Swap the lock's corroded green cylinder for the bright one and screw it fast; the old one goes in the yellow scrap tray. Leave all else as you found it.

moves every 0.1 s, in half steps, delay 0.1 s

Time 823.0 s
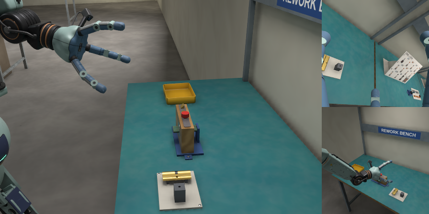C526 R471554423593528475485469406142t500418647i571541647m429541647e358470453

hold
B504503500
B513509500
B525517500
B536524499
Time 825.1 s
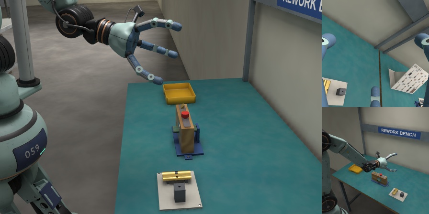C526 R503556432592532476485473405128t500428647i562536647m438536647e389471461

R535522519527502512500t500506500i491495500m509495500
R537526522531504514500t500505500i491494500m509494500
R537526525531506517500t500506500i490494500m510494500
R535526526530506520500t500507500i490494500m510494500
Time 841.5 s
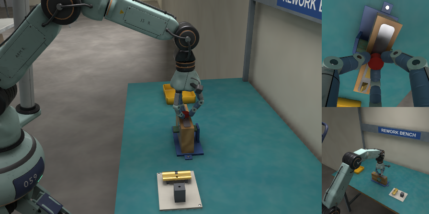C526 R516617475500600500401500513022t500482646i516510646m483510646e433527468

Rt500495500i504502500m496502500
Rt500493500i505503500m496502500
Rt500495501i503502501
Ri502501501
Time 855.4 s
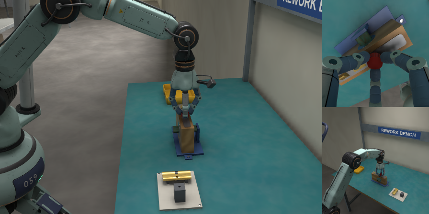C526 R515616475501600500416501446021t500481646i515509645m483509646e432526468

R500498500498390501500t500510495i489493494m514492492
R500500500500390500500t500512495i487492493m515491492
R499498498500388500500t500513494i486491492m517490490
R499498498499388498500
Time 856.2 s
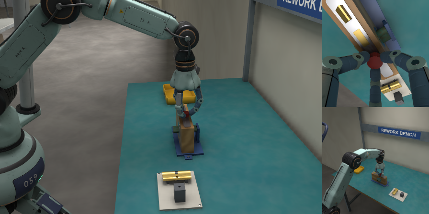C526 R516616475500600500561500421020t500481646i515508645m484509646e433526468

R499498498500388500500
R499498498497390500500
R499498498497390500500
R499498498500388500500
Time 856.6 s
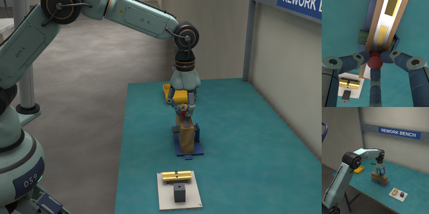C526 R515616475500600500600500492020t500482646i515509645m484509646e433526468

R500498497500390500500
R500498497499390498500
R500498497497390500500
R500498497497388500500
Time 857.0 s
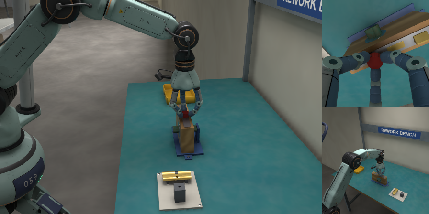C526 R515616475500600500566500575020t500482646i515509645m484510646e433526468

R500498497499390498500
R500498497500390500500
R500498497500390500500i485490492m515489491
R502498499499390498500
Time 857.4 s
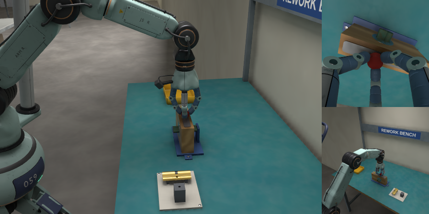C526 R515616475500600500500500600020t500482646i515509645m484510646e433526468

R502498499499388498500
R502498499499388498500
R502498499499390498500
R502498499499392498500
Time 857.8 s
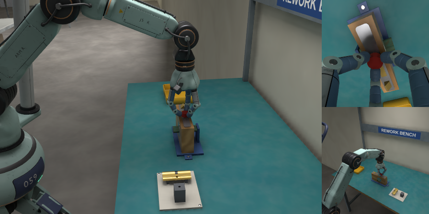C526 R515616475500600500426500567020t500482646i515509645m484509646e433526468

R502500499497398500500
R502500499500436500500
R500498500500476500500
hold
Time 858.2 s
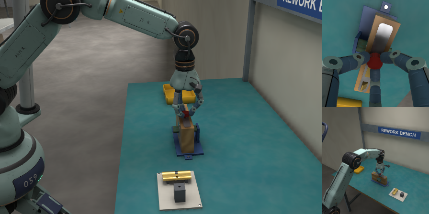C526 R515616475500600500401500514020t500482646i514509645m483509646e433526468

Rt500511495i490491493m514492492
Rt500506497i494494496m509495495
Rt500502499i498498499m503498499
Rt500499500i500501500m499500500
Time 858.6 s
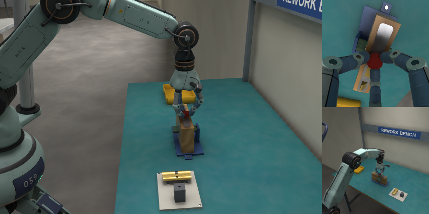C526 R515616475500600500401501513022t500481646i515509645m483510646e432526468

Rt500497500i502502500m497501500
Rt500496500i504502500m496502500
hold
Rt500497500i503502500
Ri503501501m499501500
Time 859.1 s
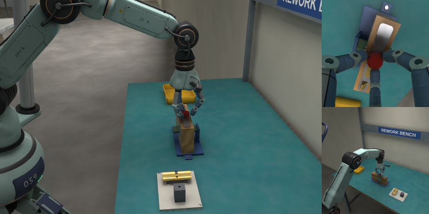C526 R515616475501600500401501513030t500477646i519511645m479511646e432526468

R500502500500506500500t500498500i503501501m499501500
R500502500500542500500m499501500
R500500500500582500500
R500500500503600500500
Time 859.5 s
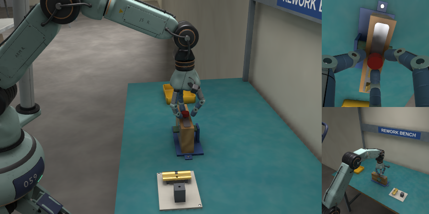C526 R515616475501600500406501535035t500474646i522512646m478512646e432526468

R500500500503602500500
R500500500500602500500
R500500500500604500500
R500500500500604500500
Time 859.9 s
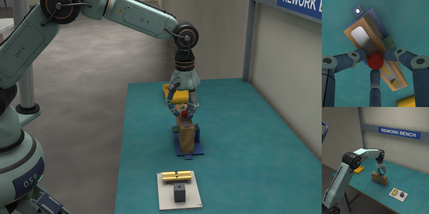C526 R515616475501600500457500590035t500474646i522512646m478513646e432526468

R502500499501602502500
R501500502503602500500
R500500500502602499500
R500500500500602500500
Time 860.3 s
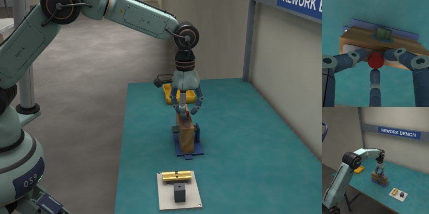C526 R515616475501600500541500591035t500474646i522512646m478513646e432526468

R500500500501604502500
R500500500501604502500
R500500500500604500500
R500500500500602500500
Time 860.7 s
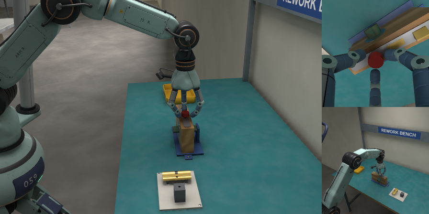C526 R515616475500600500589500545035t500474646i522512646m478513646e433526468

R500500500502602499500
R500500500502602499500
R500500500500602500500
R500500500501604502500
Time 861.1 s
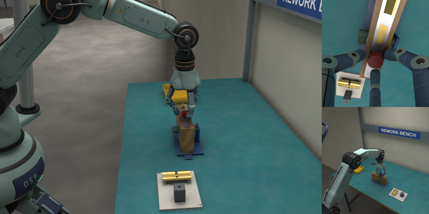C526 R515616475501600500595499469035t500474646i522512646m478513646e433526468

R500500500502602499500
R500500500502602499500
R500500500502604499500
R500500500500604500500
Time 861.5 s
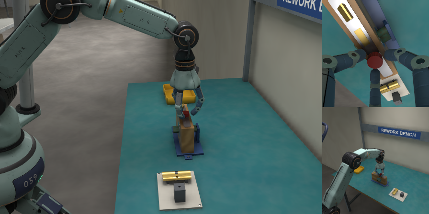C526 R515616475501600500538500407035t500474646i522512646m478513646e433526468

R500500500501602502500
R500500500503602500500
R500500500500602500500
R500500500500602500500
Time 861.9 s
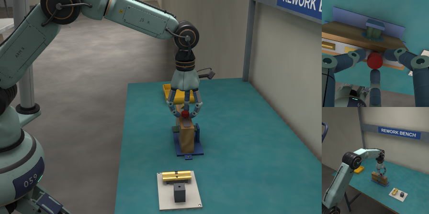C526 R515616475500600500471500404035t500474646i522512646m478513646e433526468

R500500500500602500500
R500500500500602500500
R500500500502596499500
R500500500502560499500
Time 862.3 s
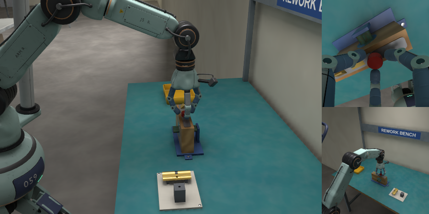C526 R516616475500600500413500451035t500474646i522512646m478513646e433526468

R500500500500522500500
hold
hold
hold
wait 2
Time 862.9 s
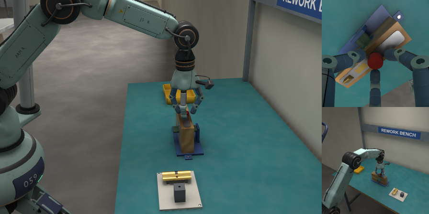C526 R516616475501600500406501467035t500474646i522512646m478513646e433526468

R500502500
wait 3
Rt500504500i496498500m504498500
hold
Rt500504500i496498500m504498500
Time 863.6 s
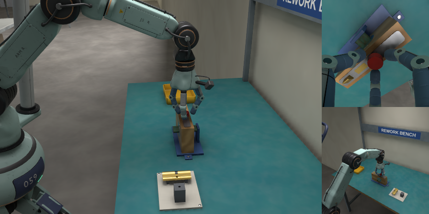C526 R516616475501600500406501467034t500475646i521512646m478512646e433526468

Rt500504500i496498500m504498500
Rt500504500
Rt500502499i496497498m505497498
Rt500506497i491494495m510494495
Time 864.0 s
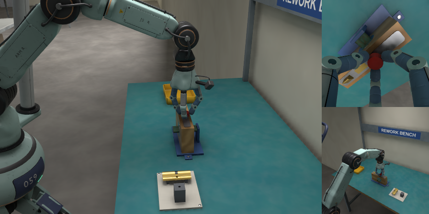C526 R515616475501600500406501467023t500481646i516509646m483510647e433526468

Rt500509496i487493493m513492493
R500500500500476500500m513493493
R500498500500432500500t500508496
R500498500500402500500t500508496i488493494m513493493
R500498500498392501500t500509496i487492493m514493493
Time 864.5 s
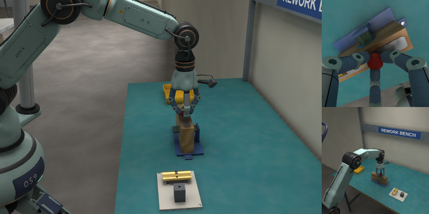C526 R515616475500600500422500438021t500481645i515509646m483509646e433526468

R500498500497390500500t500511495i486491492m516492491
R500498500499388498500t500512494i484490491m518491490
R500498500500388500500
R500498500500390500500
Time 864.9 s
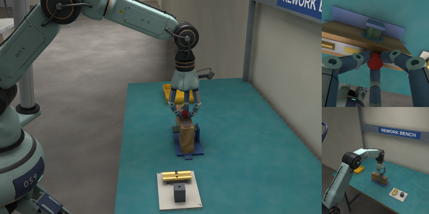C526 R516616475501600500493500400020t500482645i515509646m484509646e433526468

R500498500500392500500
R499498498500390500500
R499498498497390500500
R499498498497390500500
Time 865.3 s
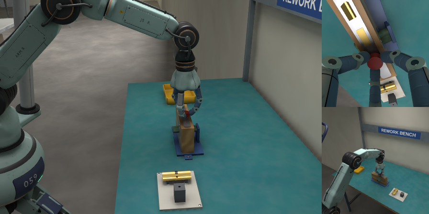C526 R516616475500600500569500427020t500481645i515508646m484509646e433526468

R500498500500390500500
R502498499500390500500
R500498497497390500500
R500498497497388500500
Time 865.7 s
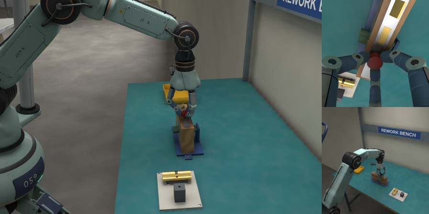C526 R515616475501600500600499502020t500481645i516508646m484509646e433526468

R502498499500390500500
R502498499500390500500
R500498497497390500500
R502498499497388500500i483491490m516491491
